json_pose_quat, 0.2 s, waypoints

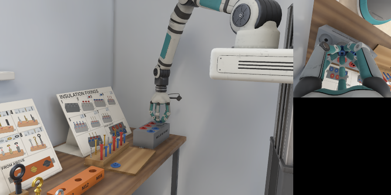R 465 -369 117, 0 1 -100, 54 84 1, 22, tips 0 -19 145, 20 -7 146, 12 17 146, -9 13 144, -21 -7 146. Base. Camera 99 858 432, 34 -93 -15, -94 -35 3
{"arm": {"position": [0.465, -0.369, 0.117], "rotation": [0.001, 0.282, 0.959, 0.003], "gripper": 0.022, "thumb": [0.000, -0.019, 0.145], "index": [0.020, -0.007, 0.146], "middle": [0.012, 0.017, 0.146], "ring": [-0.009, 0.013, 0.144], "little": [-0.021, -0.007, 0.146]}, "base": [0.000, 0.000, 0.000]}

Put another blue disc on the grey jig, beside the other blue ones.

{"arm": {"position": [0.465, -0.371, 0.115], "rotation": [0.001, 0.282, 0.959, 0.000], "gripper": 0.007, "thumb": [0.000, -0.018, 0.145], "index": [0.015, -0.005, 0.143], "middle": [0.008, 0.012, 0.144], "ring": [-0.009, 0.013, 0.143], "little": [-0.014, -0.005, 0.143]}}
